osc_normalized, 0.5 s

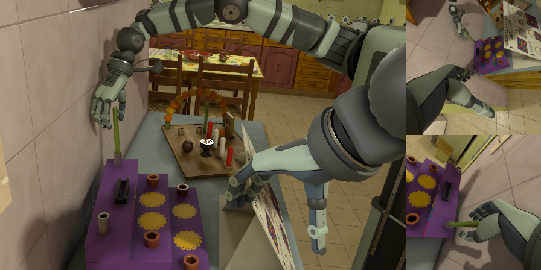R 607 -376 265, -7 -6 -100, 78 62 -10, 36, tips 12 15 105, 17 64 106, 3 64 106, -11 64 102. L 546 204 377, 0 0 -100, -28 96 0, 81, tips 13 10 103, 18 -89 104, 3 -89 105, -11 -90 102. Base. Camera 770 446 614, -41 -81 -41, -91 41 8

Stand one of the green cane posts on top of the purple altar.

[-0.015, 0.016, -0.100, 0.109, 0.012, 0.000, 0.58, -0.001, 0.072, 0.000, 0.000, -0.073, 0.000, 0.000, -0.067, 0.000, 0.000, -0.056, 0.000, 0.000, 0.000, 0.000, 0.000, 0.000, 0.000, -1.00, 0.000, 0.000, 0.000, 0.000, 0.000, 0.000, 0.000, 0.000, 0.000, 0.000, 0.000, 0.000, 0.000, 0.000, 0.000]
